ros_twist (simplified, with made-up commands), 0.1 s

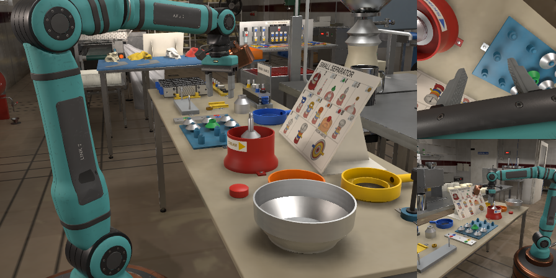R 544 97 180, 0 -1 -100, -40 92 -1, 67. Camera -234 -986 445, 53 79 -30, 83 -56 -3

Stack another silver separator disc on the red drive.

twist: {linear: {x: 0.025, y: 0.242, z: 0.001}, angular: {x: 0.00, y: 0.00, z: 0.00}}
gripper: {position: 0.067}
